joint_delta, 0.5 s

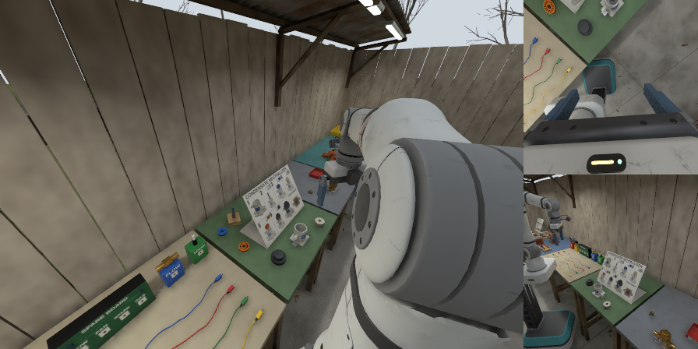R joints 31 -4 105 0 79 -31, 384 -197 455, 0 0 -100, 0 -100 0, 110. Torso joints 589. Base. Camera 13 128 795, 84 -20 -51, -23 -97 0

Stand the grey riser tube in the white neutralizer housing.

R501497502500500499500 B540503454
